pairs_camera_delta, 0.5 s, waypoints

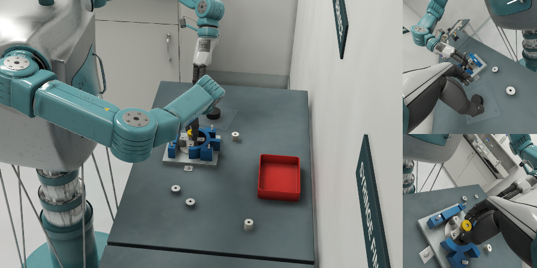R -24 -7 1641, 0 80 60, -23 -58 78, 30, tips 15 25 124, 24 69 126, 6 69 126. L -1 -158 1776, 0 80 60, 12 -60 79, 63, tips 15 -8 124, 24 -86 126, 7 -86 125. Base. Camera 1062, 0 -80 -61

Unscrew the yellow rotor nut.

R: position x=-2 y=+0 z=+0 rotation rx=+0.0 ry=+34.6 rz=+26.4 grip=+1 thumb thumb_x=+0 thumb_y=+0 thumb_z=+0 index index_x=+0 index_y=+0 index_z=+0 middle middle_x=+0 middle_y=-1 middle_z=+0 | L: position x=+1 y=+0 z=+1 grip=-1 thumb thumb_x=+0 thumb_y=+0 thumb_z=+0 index index_x=+0 index_y=+0 index_z=+0 middle middle_x=+0 middle_y=+0 middle_z=+0 | base forward=+0 left=+0 turn_left=+0.0
